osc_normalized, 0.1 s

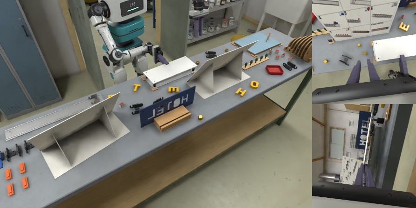R 513 -17 53, 97 -23 0, 0 2 -100, 4. L 584 220 217, 20 -5 -98, -22 -98 0, 24. Base. Camera 1386 -936 940, -51 48 -71, 69 73 -1

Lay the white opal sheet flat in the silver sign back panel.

[0.001, -0.008, 0.002, 0.006, -0.003, 0.000, 1.00, 0.000, 0.000, 0.000, 0.000, 0.000, 0.000, 0.62, 0.000, 0.000, 0.000]
